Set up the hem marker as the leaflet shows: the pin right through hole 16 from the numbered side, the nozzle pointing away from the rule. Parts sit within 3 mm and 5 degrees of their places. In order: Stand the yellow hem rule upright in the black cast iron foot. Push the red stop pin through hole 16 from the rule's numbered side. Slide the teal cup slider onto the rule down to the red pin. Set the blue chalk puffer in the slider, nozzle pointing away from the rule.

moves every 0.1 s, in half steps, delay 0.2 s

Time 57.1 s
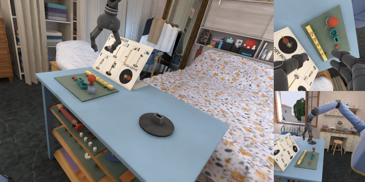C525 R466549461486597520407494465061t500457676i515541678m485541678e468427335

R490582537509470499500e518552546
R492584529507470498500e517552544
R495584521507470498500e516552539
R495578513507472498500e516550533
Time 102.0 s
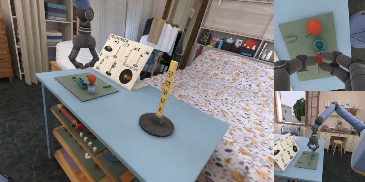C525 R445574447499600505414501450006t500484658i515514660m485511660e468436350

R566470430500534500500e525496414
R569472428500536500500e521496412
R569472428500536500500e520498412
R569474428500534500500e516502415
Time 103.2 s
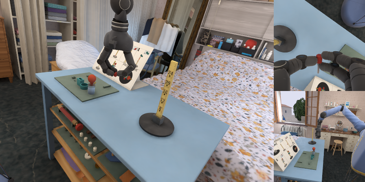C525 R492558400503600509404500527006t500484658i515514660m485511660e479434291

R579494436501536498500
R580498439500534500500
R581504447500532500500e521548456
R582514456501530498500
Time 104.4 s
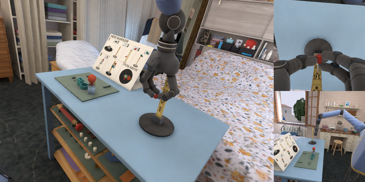C525 R533565379507599508426500567006t500484658i515514660m485511660e486450274

R497498501
hold
hold
R497496503
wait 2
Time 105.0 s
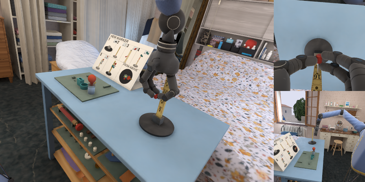C525 R533565379507599508426500567006t500484658i515514660m485511660e486450274

hold
R500500500
R502504501501502498500
R504504501
R503502503500502500500
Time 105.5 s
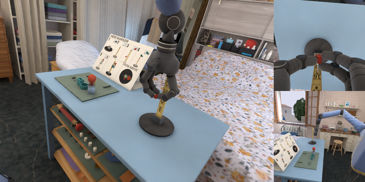C525 R533565379508599508426500567006t500484658i515514660m485511660e486450274

R502500505
R502500507
R500498506
R501498504
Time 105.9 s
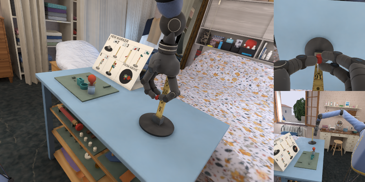C525 R534566380508599508427500568006t500484658i515514660m485511660e487451275

R501498504
R502498507
R504496508
R504496508
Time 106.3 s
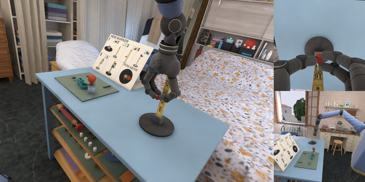C525 R535567381508599508427500568006t500484658i515514660m485511660e487451276

R505496510
R505496510
R504496508
R504496508
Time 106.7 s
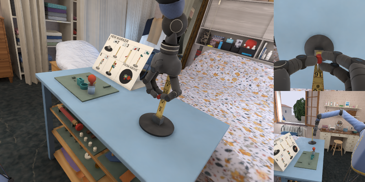C525 R537567383508599508427500568006t500484658i515513660m485511660e488451278

R502496507e501500511
hold
hold
hold
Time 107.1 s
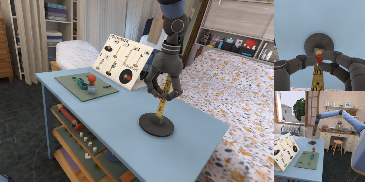C525 R538567384508599508427500568006t500484658i515513660m485511660e488451280

hold
Rt500503499m500499500
Rt500501500i500498499
Rt500499500i500501500m500501500
Rt500498500i500502500m500502500
Rt500497500i500503500m500504500
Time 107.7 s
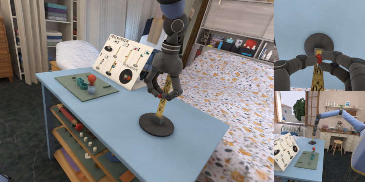C525 R538567384508599508427500568006t500483659i515513660m485511660e488451280

Rt500496500i500504500m500505500
Rt500494500i500507500m500509500
Rt500496500
hold
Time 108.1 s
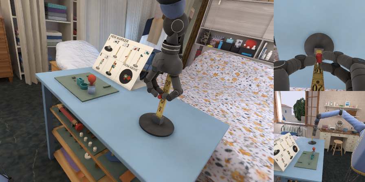C525 R538566384508599508427500568013t500480659i515516660m485514660e488451280

hold
R498498499
R489498490500502500500
R477496480500504500500
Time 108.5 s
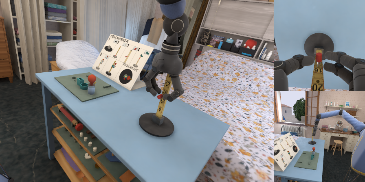C525 R538567384508599508427500568023t500476659i515522660m485522660e488451280

R468500481500508500500
R466506495500512500500
R471512511500514500500
R482512521500512500500
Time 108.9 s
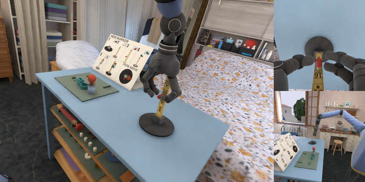C525 R534567380508599508429500570023t500476659i515522660m485522660e487451275

R494508523500508500500
R504500518
R507498515e503500522
R509498511e504500520
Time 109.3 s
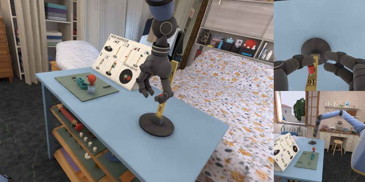C525 R530570384509599508435500576023t500476659i515522660m485522660e488453278

R506496508
hold
R493496496
R487496489
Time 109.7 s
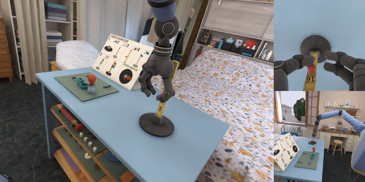C525 R532570386509599508436500577023t500476659i515522660m485522660e489452281

R481490483
R476482477
R479478480
R486480487
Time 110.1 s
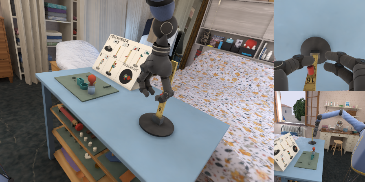C525 R530569384509599508436500576023t500476659i515522660m485522660e488452278

R490488492
hold
hold
hold
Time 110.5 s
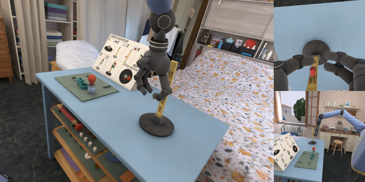C525 R527566381509599508436500576023t500476659i515522660m485522660e486450274

hold
R497496501
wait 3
Rt500495505i500505505m500506505
Rt500479516i500524516m500524516
Rt500453520i500549519m500549519
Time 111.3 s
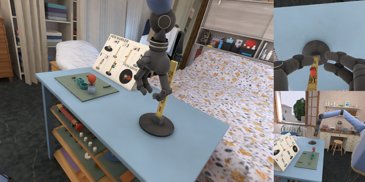C525 R527566381509599508436500576023t500476659i515522660m485522660e486450274

Rt500443512i500557512m500557512
Rt500456502i500539503m500539503
Rt500477497
Rt500491498i500509498m500509498
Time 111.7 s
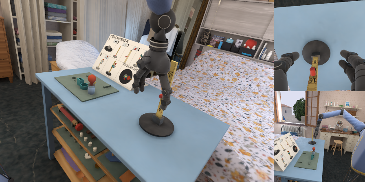C525 R527566381509599508436500576130t500423680i515576681m485576681e486450274

hold
R496496499t500502500i500501499m500501499
R491488495498498499500t500511499i500490499m500490499
R486476491498494499500t500511499m500489499
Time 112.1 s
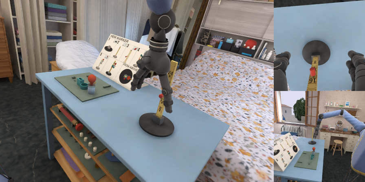C525 R527566381509599508436500576152t500409677i515589679m485589679e486450274

R475460487500486500500t500510499i500490499m500490499
R463448483500478500500t500508500i500489500m500489500e479474468
R449440489500474500500t500507500i500488500m500488500e474468470
R441440499500472500500t500506500i500488500m500488500e475470479
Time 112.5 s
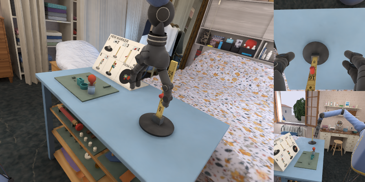C525 R524560378509599508430500571131t500422677i515576678m485576678e485448271

R434446513499470502500t500506500i500489500m500488500e480472491
R430452525499470502500t500507500i500488500m500488500
R428462537499470502500t500508500i500488500m500488500
R430468544500470500500t500509500i500488500m500488500
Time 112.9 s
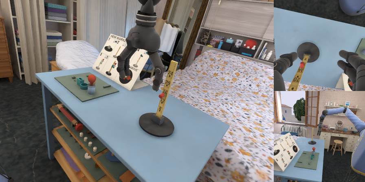C525 R511548379507599510416500555108t500430677i515562678m485561678e479440266

R430476550500470500500t500509500i500488500m500488500e495480532
R433482553499472502500t500509500i500495500m500495500e495480539
R434488558499470502500t500509500i500495500m500495500e500486544
R436494558501470503500t500509500m500498500e504492546
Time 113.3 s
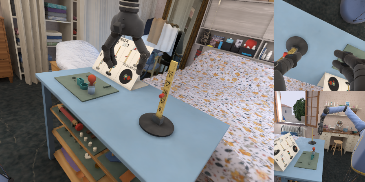C525 R496542388505599511406501534083t500441677i515547678m485546678e476435271

R437500561502470501500t500505500i500499500m500499500e505494548
R438504563502470501500i500496500m500496500e505496554
R438508565502470501500t500501500i500499500m500499500e505500559
R442510565502470501500t500505500e505502559
